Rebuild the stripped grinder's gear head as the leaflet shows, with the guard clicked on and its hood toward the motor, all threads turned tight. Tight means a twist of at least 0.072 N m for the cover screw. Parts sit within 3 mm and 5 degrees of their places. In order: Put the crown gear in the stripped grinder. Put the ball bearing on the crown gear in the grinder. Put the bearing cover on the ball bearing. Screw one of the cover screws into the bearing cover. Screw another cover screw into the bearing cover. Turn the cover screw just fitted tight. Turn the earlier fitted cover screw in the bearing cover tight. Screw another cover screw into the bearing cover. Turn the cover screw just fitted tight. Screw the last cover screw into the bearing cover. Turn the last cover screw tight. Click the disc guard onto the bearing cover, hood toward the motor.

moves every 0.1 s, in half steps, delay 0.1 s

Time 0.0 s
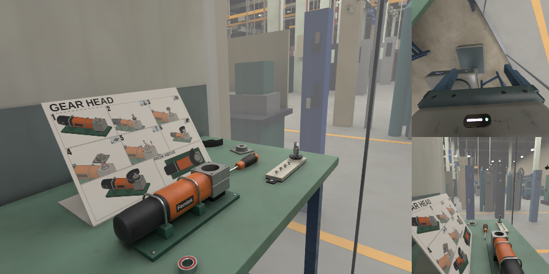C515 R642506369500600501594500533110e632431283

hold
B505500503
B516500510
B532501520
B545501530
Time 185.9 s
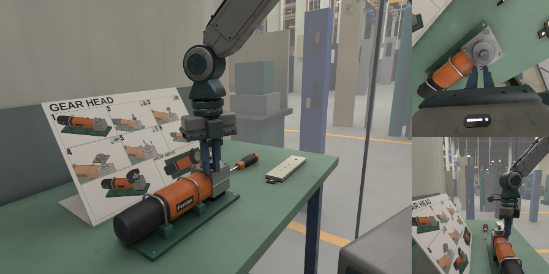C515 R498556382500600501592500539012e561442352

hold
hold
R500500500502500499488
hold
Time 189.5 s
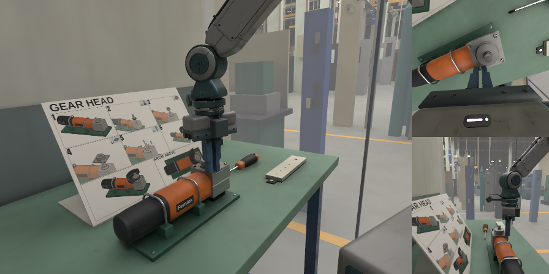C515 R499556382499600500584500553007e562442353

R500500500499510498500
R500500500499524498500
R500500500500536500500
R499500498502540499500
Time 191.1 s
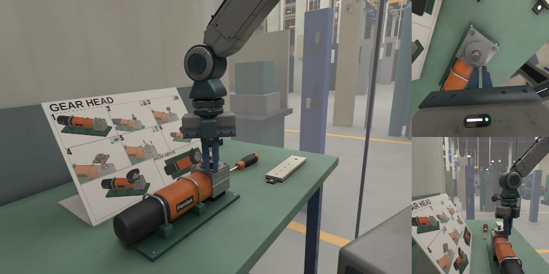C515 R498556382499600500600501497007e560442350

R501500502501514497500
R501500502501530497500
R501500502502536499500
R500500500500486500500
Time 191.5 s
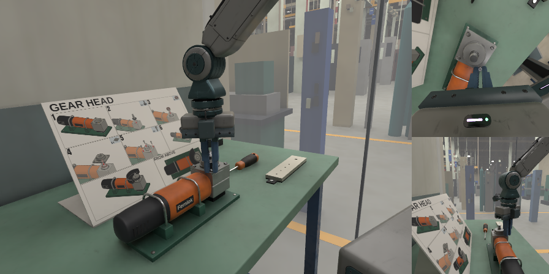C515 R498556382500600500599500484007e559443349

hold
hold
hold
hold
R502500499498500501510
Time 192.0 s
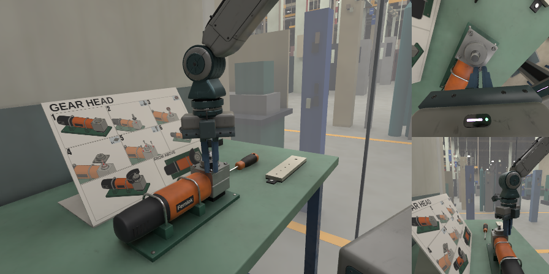C515 R498556382500600500600500493007e559443349

R501500497499494503504
R502500499501462502500
R502500499500426500500
R503500501500406500500
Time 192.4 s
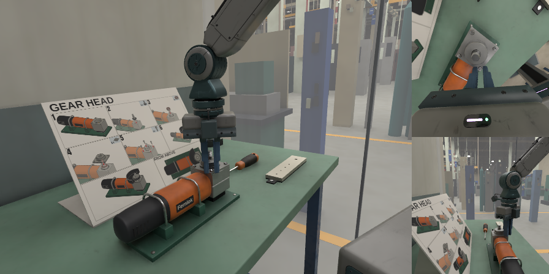C515 R498556382499600500600501504011e560442350

R503500503500410500500
R503500501500442500500
hold
R500500500500496500500
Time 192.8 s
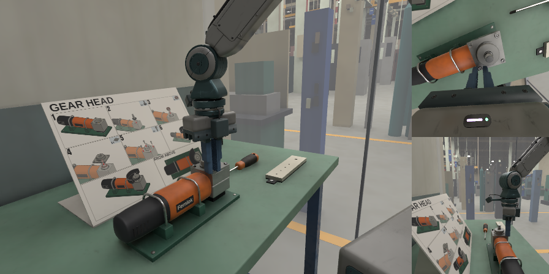C515 R499556382500600500582500558011e562442354

R500500500500500500488
hold
hold
hold
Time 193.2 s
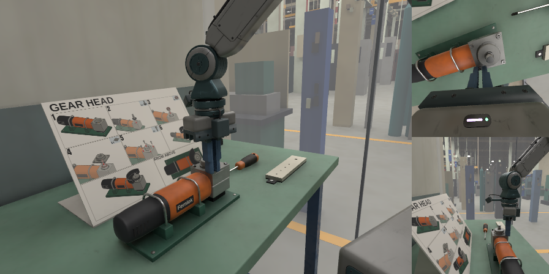C515 R499556382500600500581500559007e562442354

R500500500500504500500
R499500498500526500500
R497500499500550500500
R497500499500564500500
R497500499500566500500
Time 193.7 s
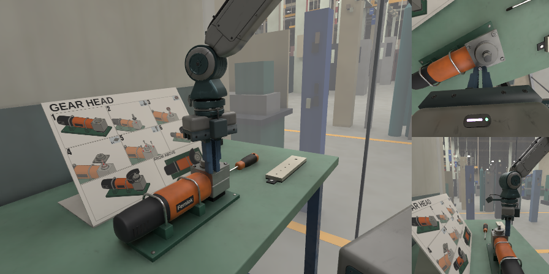C515 R499556382500600500590500544007e561442352

R497500499500566500500
R498500501500566500500
R498500501500566500500
R498500501500566500500
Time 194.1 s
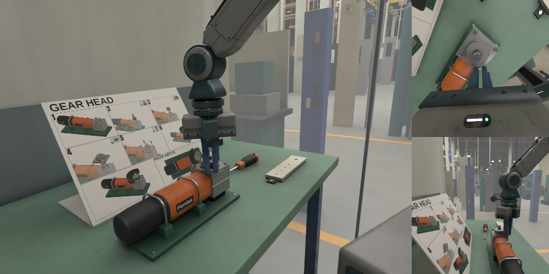C515 R498556382500600500600500498007e559443350

R498500501500564500500
R498500501500560500500
R500500500502538499500
R501500502502516499500
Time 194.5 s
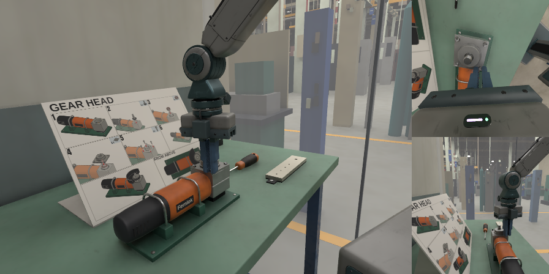C515 R497556382499600499588500453007e558443347

R502500499500502500500
hold
hold
R502500499500500500510
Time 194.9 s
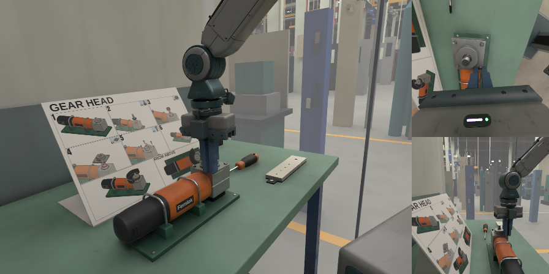C515 R497556382499600500585500447007e557443346

R503500501500500500505
hold
hold
hold
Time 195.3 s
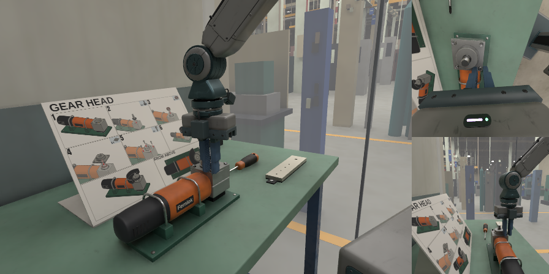C515 R498556382499600500585500447012e558443346

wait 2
R500500500500456500500
R502500499500412500500
R502500499500392500500
R504500498500392500500
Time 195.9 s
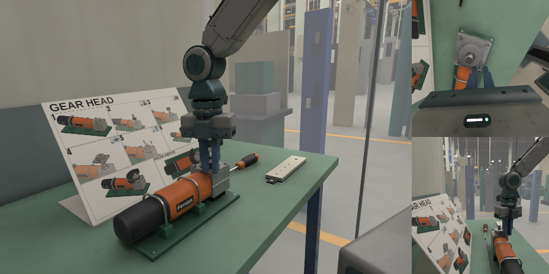C515 R498556382500600500597500475012e559443348

R503500501500390500500
R503500501499398498500
R503500501499436498500
R502500499498476501500
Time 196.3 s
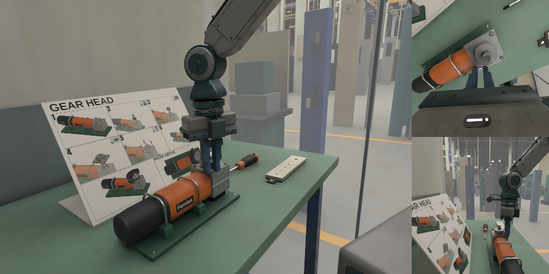C515 R498556382500600500587500550012e561443353

hold
R500500500500500500500
hold
hold
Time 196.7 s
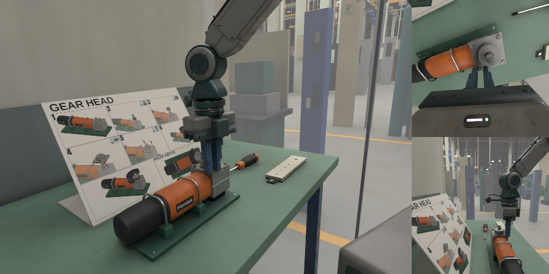C515 R499556382500600500581500559012e562442354

R501498502500504500500
R501498502500508500500
R500500500500510500500
R500500500500510500500
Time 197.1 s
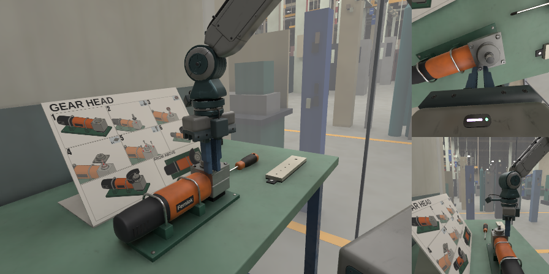C515 R498556382500600500582500557012e561443354

hold
hold
hold
R500500500500500500488
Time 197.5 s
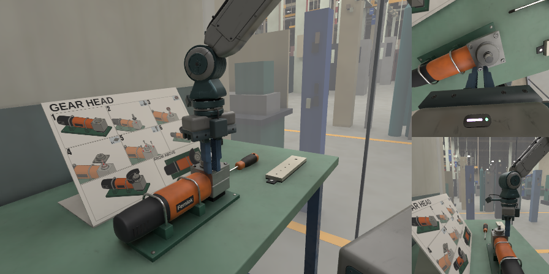C515 R498556382500600500585500553012e561443353

hold
hold
hold
R500500500500504500500
R500500500500508500500
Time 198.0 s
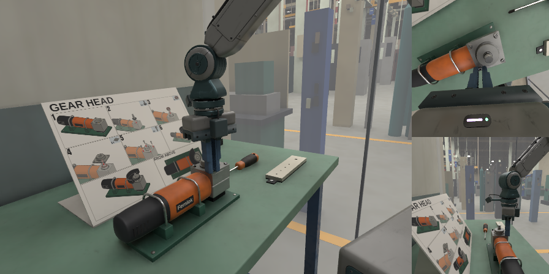C515 R499556382500600500585500553008e561443353

R500500500500512500500
R500500500500512500500
R500500500500512500500
R499500498500514500500
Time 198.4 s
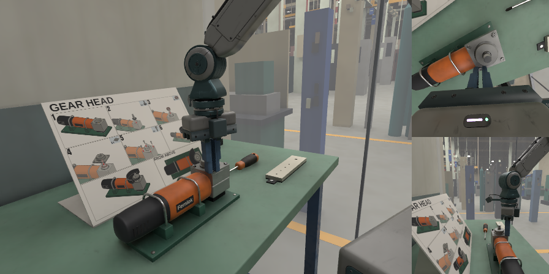C515 R498556382500600500588500547008e561443353

R499500498500514500500
R499500498500514500500
R500500500500512500500
R500500500500512500500
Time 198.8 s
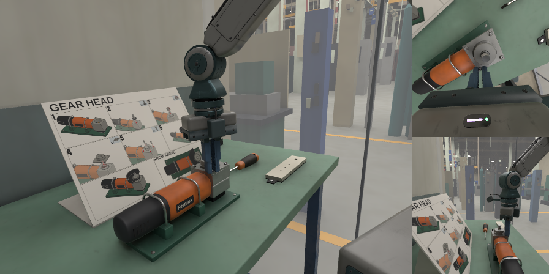C515 R498556382500600500592500539008e561443352

R500500500500514500500
R500500500500514500500
R500500500500518500500
R498500501500528500500
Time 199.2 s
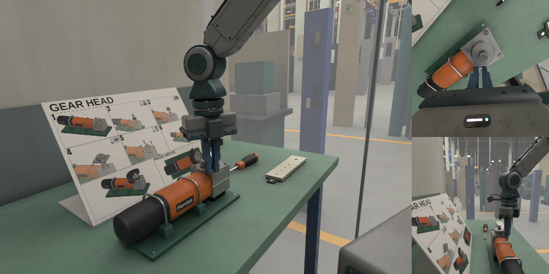C515 R498556382500600500595500530007e560443352

R498500501500536500500
R498500501500538500500
R497500499501538502500
R497500499501538502500
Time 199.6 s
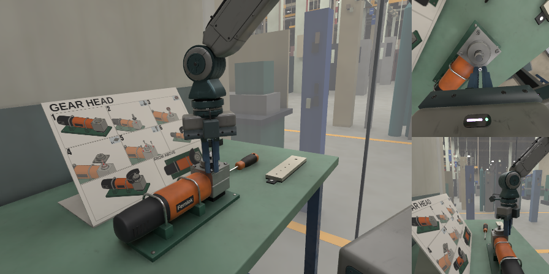C515 R498556382500600500600500507007e559443350

R497500499500538500500
R500500500500494500500
hold
hold
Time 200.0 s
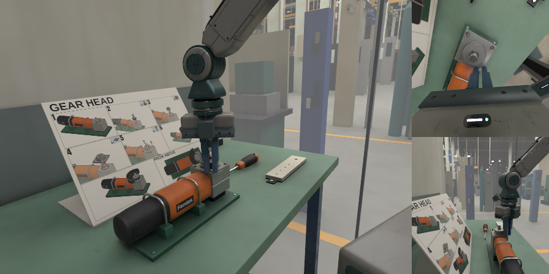C515 R498556382500600500600500491007e559443349

hold
hold
R500500500500500500510
R500500500500500500505
hold
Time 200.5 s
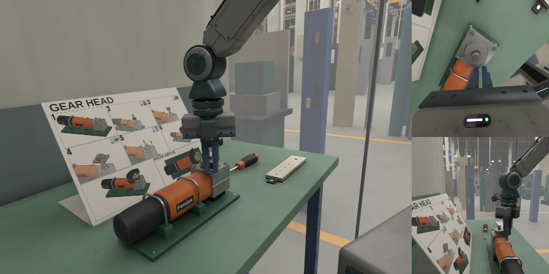C515 R498556382500600500600500496017e559443350

hold
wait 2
R500488500
R501472502
R504454505
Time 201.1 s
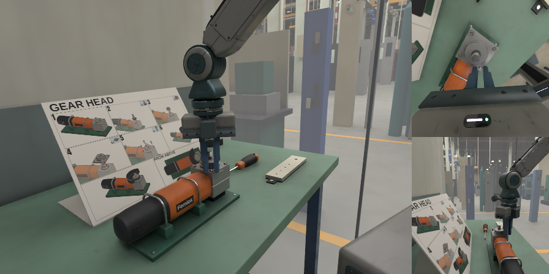C515 R498555382500600500600500496012e560442349

R513446510
R533450525
R556464541
R573482555
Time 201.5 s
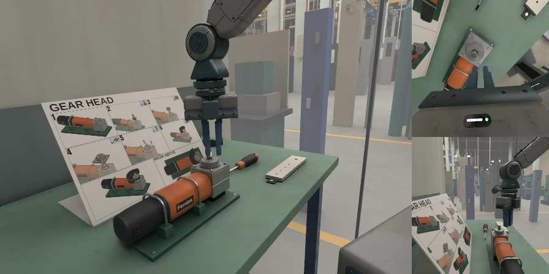C515 R501545384500600500600500496012e566439348

R579496559
R572502553
R558502542
R541500528
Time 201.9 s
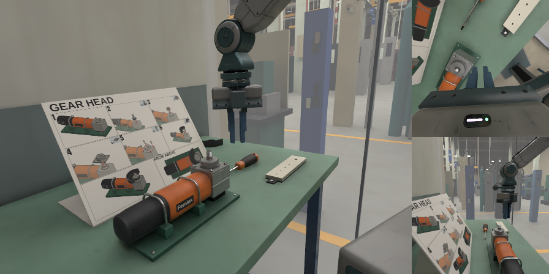C515 R516543396499600500600501496012e574436349

R525500517
R511500510
hold
R500500500
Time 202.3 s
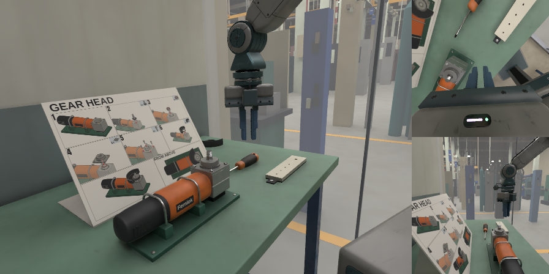C515 R522543400500600500600500496012e576436350

hold
B501500501
B508500509
B521500525
